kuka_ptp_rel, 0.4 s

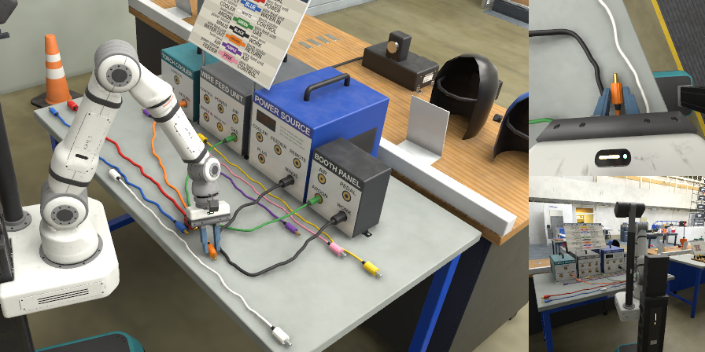R joints 5 18 135 -44 34 122, 419 -121 21, 0 -39 -92, -100 -2 1, 23. Torso joints 458. Base. Camera 36 -1289 1162, 33 74 -59, 93 -36 7

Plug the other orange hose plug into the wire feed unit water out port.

PTP_REL {A1 -1.62, A2 -1.05, A3 -1.32, A4 14.72, A5 1.32, A6 -11.60}
